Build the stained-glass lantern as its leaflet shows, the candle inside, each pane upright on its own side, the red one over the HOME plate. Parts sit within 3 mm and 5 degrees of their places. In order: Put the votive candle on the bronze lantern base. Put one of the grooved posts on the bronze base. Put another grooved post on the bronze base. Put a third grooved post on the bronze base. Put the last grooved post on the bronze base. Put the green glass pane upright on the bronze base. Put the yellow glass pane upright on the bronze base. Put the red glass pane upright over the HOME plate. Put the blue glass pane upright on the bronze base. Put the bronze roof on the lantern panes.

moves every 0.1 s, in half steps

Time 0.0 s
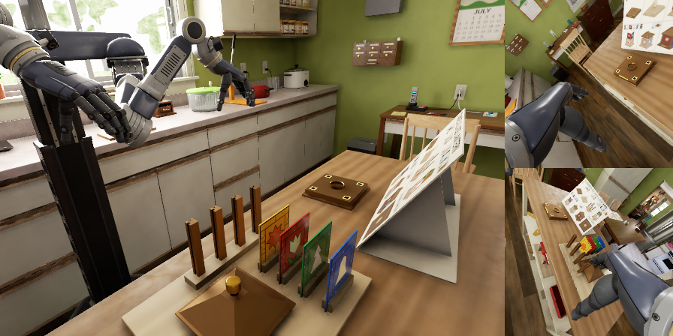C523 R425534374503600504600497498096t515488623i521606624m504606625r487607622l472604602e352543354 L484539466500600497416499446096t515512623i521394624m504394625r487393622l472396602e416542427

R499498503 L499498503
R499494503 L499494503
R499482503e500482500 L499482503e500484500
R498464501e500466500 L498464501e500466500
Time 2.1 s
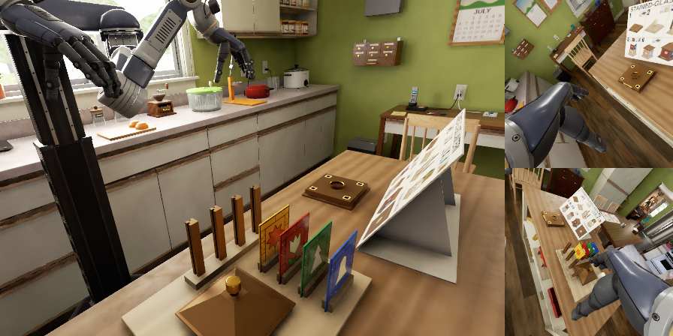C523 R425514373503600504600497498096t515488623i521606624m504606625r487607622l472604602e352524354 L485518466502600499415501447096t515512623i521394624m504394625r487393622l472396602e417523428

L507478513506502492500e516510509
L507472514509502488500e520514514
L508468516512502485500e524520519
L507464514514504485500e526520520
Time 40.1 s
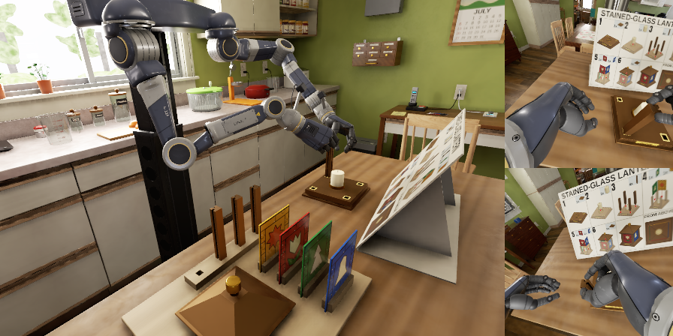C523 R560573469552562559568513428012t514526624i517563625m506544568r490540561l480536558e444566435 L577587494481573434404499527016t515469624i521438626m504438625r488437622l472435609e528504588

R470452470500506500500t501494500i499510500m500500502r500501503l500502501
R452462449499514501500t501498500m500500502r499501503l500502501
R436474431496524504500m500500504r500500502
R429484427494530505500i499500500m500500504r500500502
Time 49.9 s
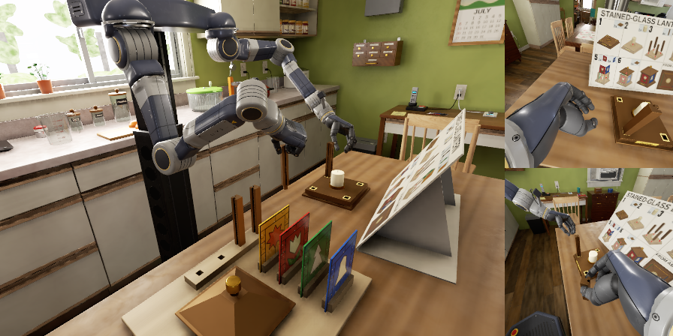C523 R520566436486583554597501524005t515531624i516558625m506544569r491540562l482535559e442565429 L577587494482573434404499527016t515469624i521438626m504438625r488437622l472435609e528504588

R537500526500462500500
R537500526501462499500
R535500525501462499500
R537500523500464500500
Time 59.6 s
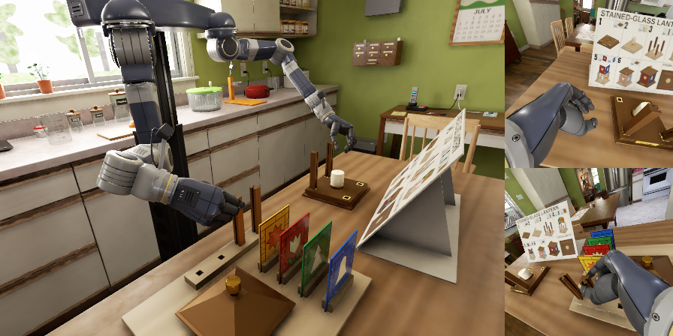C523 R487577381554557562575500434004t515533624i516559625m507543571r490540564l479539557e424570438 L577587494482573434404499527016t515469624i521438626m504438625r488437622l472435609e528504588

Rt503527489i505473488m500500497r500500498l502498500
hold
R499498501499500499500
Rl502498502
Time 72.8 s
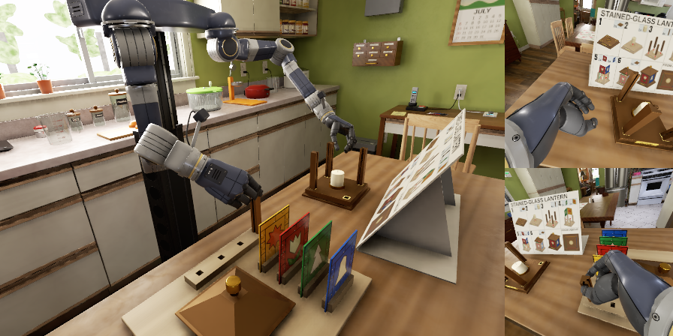C523 R497577393547571553575500433003t514533624i517559626m507543568r491541561l481535559e422571446 L577587494482573434404499527016t515469624i521438626m504438625r488437622l472435609e528504588

R503458500
R527454503500510500500
R551462506500520500500
R562478509500530500500
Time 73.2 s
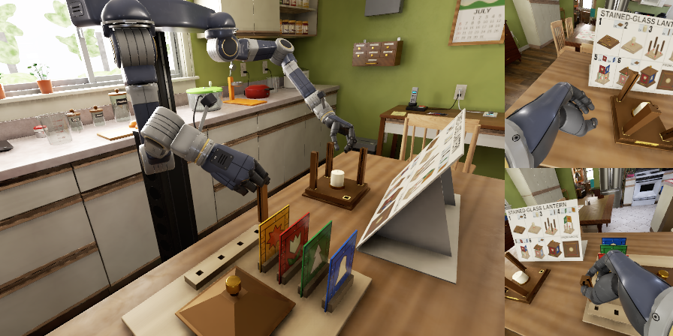C523 R503568393551571549570500428003t514533624i517559626m507543568r491540561l481535559e424571444 L577587494482573435404500527016t515469624i521438626m504438625r488437622l472435609e528504588

R560492513500536500500
R556498517500538500500
R556500520500538500500
R557502524500538500500
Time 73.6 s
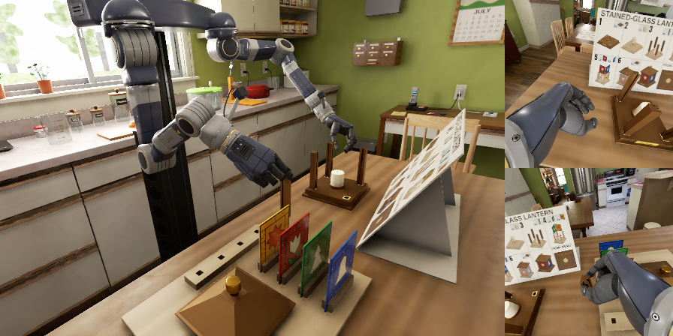C523 R517568395561571534548501412003t514533624i517559626m507543568r491540561l481535559e422571447 L577587494482573434404499527016t515469624i521438626m504438625r488437622l472435609e528504588

R555500528499538499500
R552500531499538499500
R552498534500538500500
R550498538500540500500
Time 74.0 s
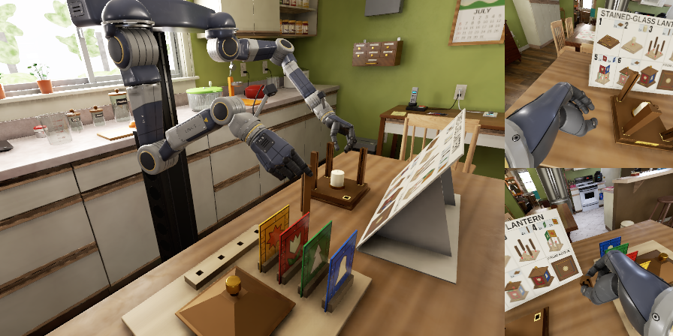C523 R530568402568571516522501402003t514533624i517559626m507543568r491540561l481535559e425571445 L577587494482573434404499527016t515469624i521438626m504438625r488437622l472435609e528504588

R549496539500540500500
R547494541500538500500
R547494541500538500500
R544496543500538500500
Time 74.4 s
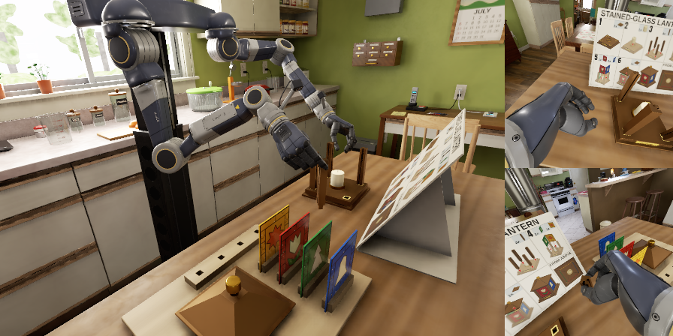C523 R541567410570571495493500400003t514533624i517559626m507543568r491541561l481535559e438569442 L577587494482573434404499527016t515469624i521438626m504438625r488437622l472435609e528504588

R544496546500538500500
R544496546500538500500
R543496548500538500500e591456515
R541496549501538499500
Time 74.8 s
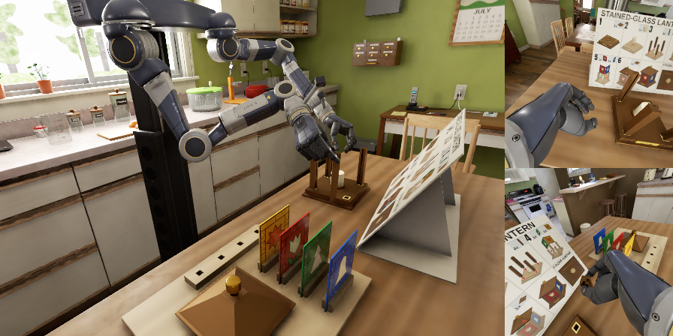C523 R551567420565571475465500406003t514533624i517559626m507543568r491541561l481535559e456562444 L577587494482573434404499527016t515469624i521438626m504438625r488437622l472435609e528504588

R543498548501538499500
R543504550500534500500
R540508550500530500500
R529516538500520500500
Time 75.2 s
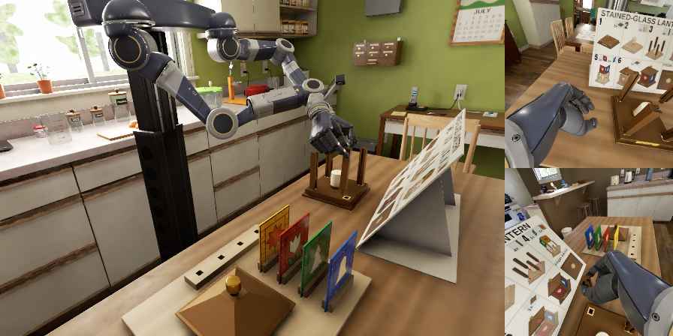C523 R561568430557571458441500419003t514533624i517559626m507543568r491540561l481535559e474547454 L577587494481573434404499527016t515469624i521438626m504438625r488437622l472435609e528504588

R516520524501510501500
R504516510503504500500
R500506503
hold
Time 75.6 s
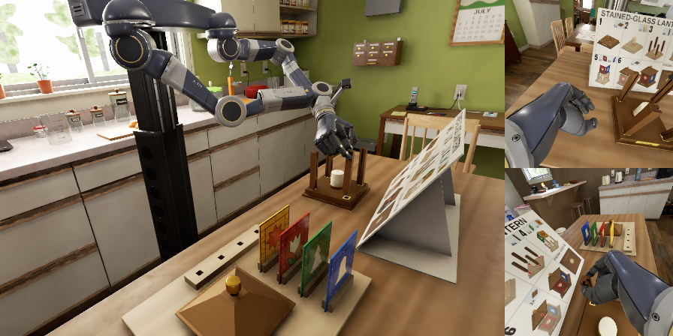C523 R564571433555571456437500422003t514533624i517559626m507543568r491540561l481535559e478542458 L577587494482573434404499527016t515469624i521438626m504438625r488437622l472435609e528504588

hold
hold
hold
R496498498500502500500
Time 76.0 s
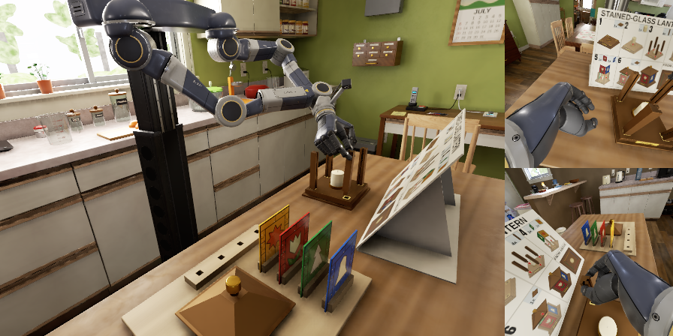C523 R564571434555571456437501422003t514533624i517559626m507543568r491540561l481535559e478542458 L577587494481573434404499527016t515469624i521438626m504438625r488437622l472435609e528504588

R496500498501504499500
R497500500503508497500
R497502500504510496500
R496500498503508495500
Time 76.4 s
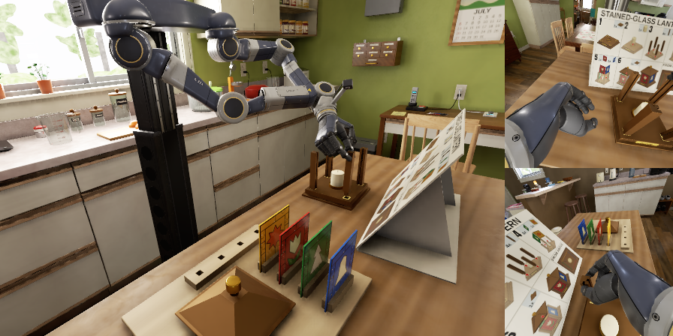C523 R564572433554571455433504426003t514533624i517559626m507543568r491540561l481535559e480540459 L577587494481573434404499527016t515469624i521438626m504438625r488437622l472435609e528504588

R496500498502506496500
R496504498501506499500
R496508498
R496510498
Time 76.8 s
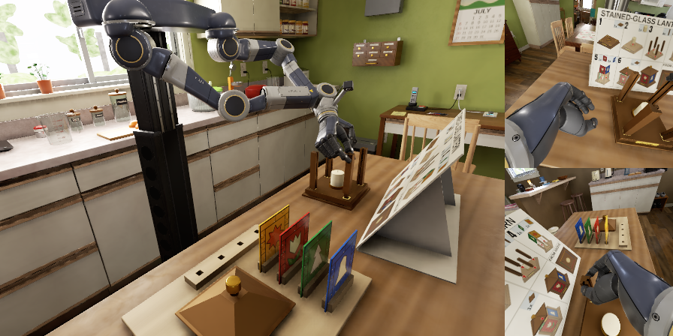C523 R564574433553571453430505428003t514533624i517559626m507543568r491540561l481535559e481538459 L577587494482573434404499527016t515469624i521438626m504438625r488437622l472435609e528504588

R496510498
R497510500
R496498498
hold
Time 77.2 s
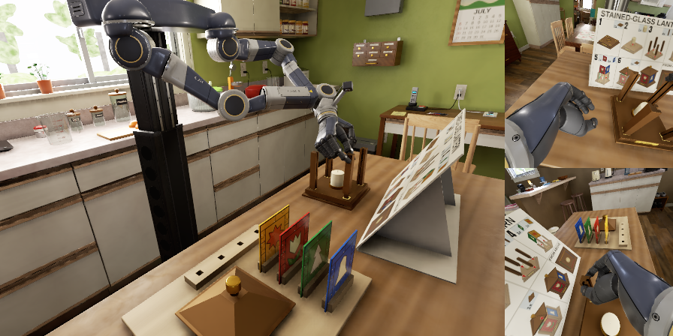C523 R564574433553571453431505428003t515533624i517559625m507543568r491540561l481535559e481538459 L577587494482573434404500527016t515469624i521438626m504438625r488437622l472435609e528504588

hold
hold
hold
hold
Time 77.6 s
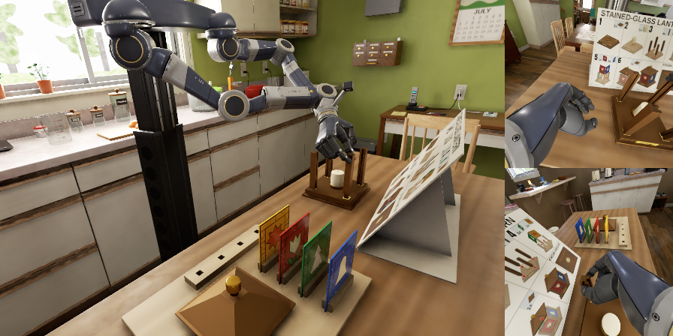C523 R564574433553571453431505428003t515533624i517559625m507543568r491540561l481535559e481538459 L577587494481573434404499527016t515469624i521438626m504438625r488437622l472435609e528504588

R496492498
R496488498
R497488500
hold
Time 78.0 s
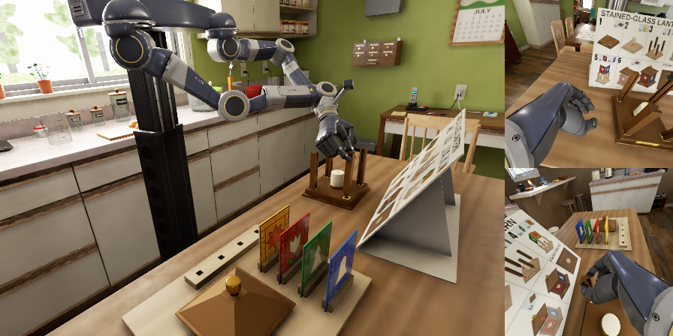C523 R564572433553571454431505428003t514533624i517559625m507543568r491540561l481535559e481538459 L577587494481573434404499527016t515469624i521438626m504438625r488437622l472435609e528504588

hold
R496496498
hold
hold
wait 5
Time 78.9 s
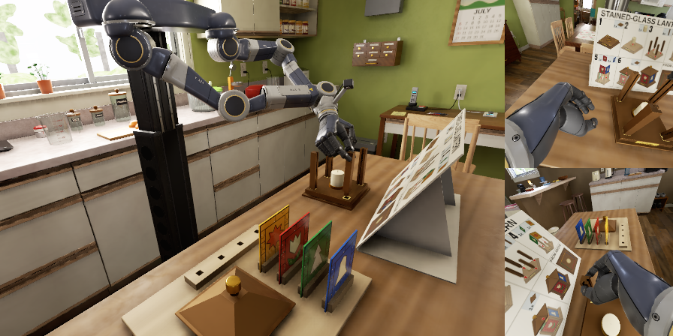C523 R564572433553571453431505428003t514533624i517559625m507543568r491540561l481535559e481538459 L577587494481573434404499527016t515469624i521438626m504438625r488437622l472435609e528504588

R493498498501500499500
R493498498503498497500
R493502498
R496506498
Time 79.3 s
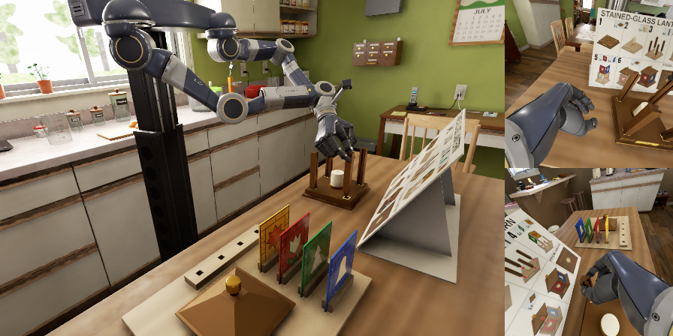C523 R563573433554571455431506428003t514533624i517559625m507543568r491540561l481535559e480540458 L577587494481573434404499527016t515469624i521438626m504438625r488437622l472435609e528504588

R497508500
R497508500
R497508500
R496512498
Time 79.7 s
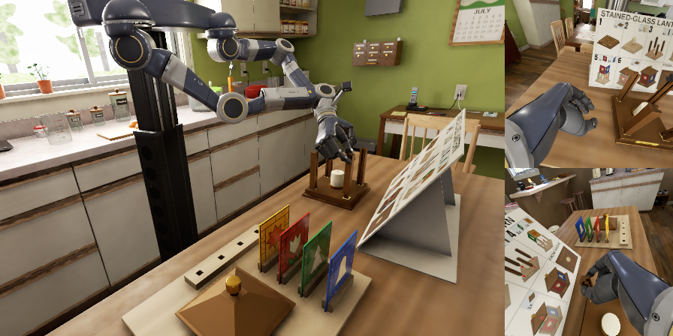C523 R564574433555570454431507428003t515533624i517559625m507543568r491540561l481535559e480540459 L577587494482573434404500527016t515469624i521438626m504438625r488437622l472435609e528504588

R496496498
R496496498
hold
hold
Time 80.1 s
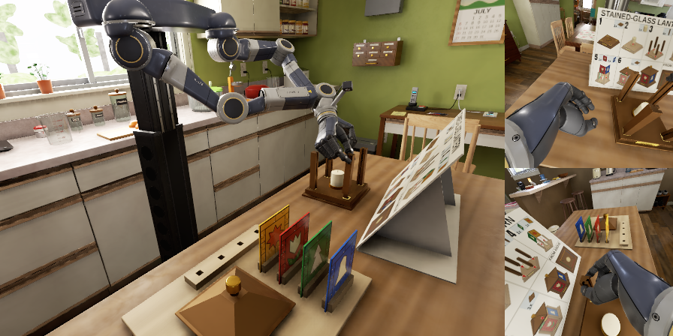C523 R564574433554571455431506428003t514533624i517559625m507543568r491540561l481535559e480540459 L577587494481573434404499527016t515469624i521438626m504438625r488437622l472435609e528504588

hold
hold
R494492500
R496488498
